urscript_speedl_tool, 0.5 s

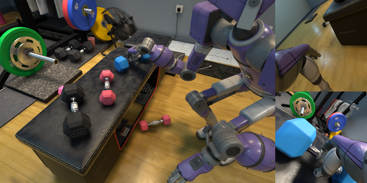R -32 604 988, -4 97 23, -63 -21 75, 50, tips 15 14 124, 21 79 125, 4 79 126, -13 80 122. L 176 662 264, 0 100 0, 94 0 35, 96, tips 15 12 123, 21 -106 124, 4 -106 125, -13 -107 122. Camera 1052, 0 66 75, 100 0 0

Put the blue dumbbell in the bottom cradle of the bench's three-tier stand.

speedl(in_tool([0.000, 0.000, 0.000, 0.00, 0.00, 0.00]), a=5) # right
rq_move(166) # right
set_thumb([0.000, 0.016, 0.000]) # right
set_index([0.000, -0.018, 0.001]) # right
set_middle([0.000, -0.021, 0.000]) # right
set_ring([0.000, -0.020, 0.000]) # right
speedl(in_tool([0.000, 0.000, 0.000, 0.00, 0.00, 0.00]), a=5) # left
rq_move(0) # left
set_thumb([0.000, 0.000, 0.000]) # left
set_index([0.000, 0.000, 0.000]) # left
set_middle([0.000, 0.000, 0.000]) # left
set_ring([0.000, 0.000, 0.000]) # left
